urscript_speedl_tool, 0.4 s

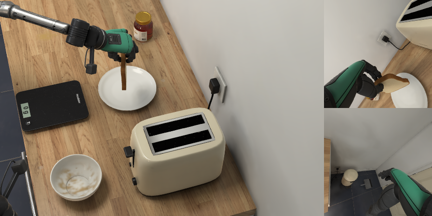R -213 1090 442, 0 100 0, 89 0 -46, 96, tips 15 -12 123, 21 106 124, 4 106 125, -13 107 122, -28 104 102. L -75 1213 1125, 8 93 35, -98 14 -15, 8, tips 15 -34 124, 24 -56 125, 6 -56 125, -10 -41 65, -22 -40 59. Camera 1442, 3 79 61, 100 -3 0

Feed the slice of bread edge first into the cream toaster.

speedl(in_tool([0.000, 0.000, 0.000, 0.00, 0.00, 0.00]), a=5) # right
rq_move(0) # right
set_thumb([0.000, 0.000, 0.000]) # right
set_index([0.000, 0.000, 0.000]) # right
set_middle([0.000, 0.000, 0.000]) # right
set_ring([0.000, 0.000, 0.000]) # right
set_little([0.000, 0.000, 0.000]) # right
speedl(in_tool([0.052, -0.062, -0.128, 0.29, -0.14, 0.56]), a=5) # left
rq_move(238) # left
set_thumb([0.000, 0.000, 0.000]) # left
set_index([0.000, 0.000, 0.000]) # left
set_middle([0.000, 0.000, 0.000]) # left
set_ring([0.000, 0.000, 0.000]) # left
set_little([0.000, 0.000, 0.000]) # left
